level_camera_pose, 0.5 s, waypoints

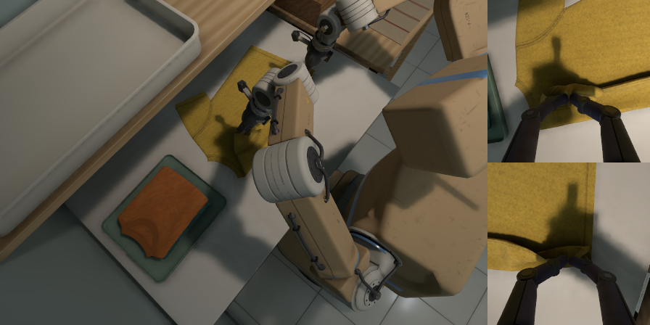R 149 786 600, -17 98 10, 53 0 85, 0, tips 0 -9 144, 0 7 144. L -33 758 398, -26 96 12, 77 13 63, 0, tips 0 9 143, 0 -7 144. Base. Camera 826, -6 93 35, 100 6 0
R537696400483598510553500585000t500500500i500500500 L492690349474596512577513563000t500500500i500500500 B500500500

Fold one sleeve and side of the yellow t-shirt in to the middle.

R536698401484598510553500585000t500512494i500482491 L489693351473595513580515558000t500472482i500539470
